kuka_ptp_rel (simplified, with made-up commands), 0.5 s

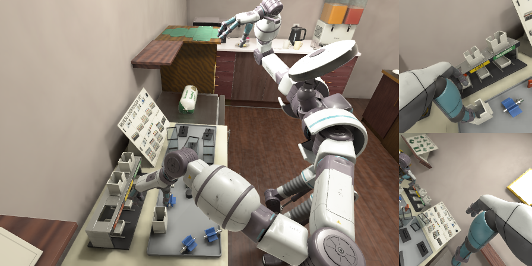R joints 131 74 -34 128 -84 92 -155, 462 -306 566, 48 -1 -88, 78 46 42, 119, tips 21 -14 152, 30 130 154, 6 130 155. L joints 113 72 -77 109 67 -69 43, 746 413 163, 1 -1 -100, -100 -7 -1, 71, tips 21 -12 153, 34 -103 155, 10 -104 155. Torso joints 425. Base. Camera 535 927 867, 6 -80 -59, -100 -8 1

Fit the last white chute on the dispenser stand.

R: PTP_REL {A1 0.06, A2 -0.02, A3 0.01, A4 0.05, A5 0.03, A6 0.05, A7 0.06}
L: PTP_REL {A1 -3.55, A2 2.00, A3 -0.68, A4 2.08, A5 -2.46, A6 2.90, A7 1.99}
L: GRIP(70.6)
